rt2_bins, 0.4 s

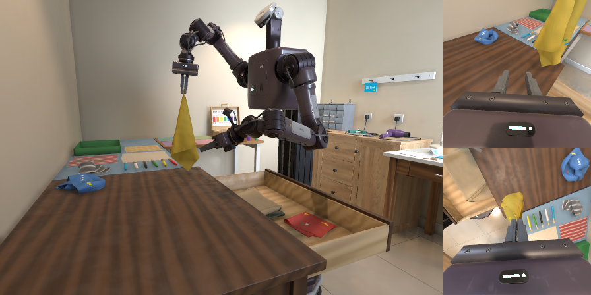R 490 -39 509, 10 -3 -99, 96 -25 10, 2. L 462 188 286, 58 -70 -43, -77 -64 1, 36. Base. Camera 760 1077 451, -37 -91 -17, -93 38 0

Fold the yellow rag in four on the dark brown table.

0 129 129 128 128 128 116 242 127 124 127 124 125 129 172 128 128 128
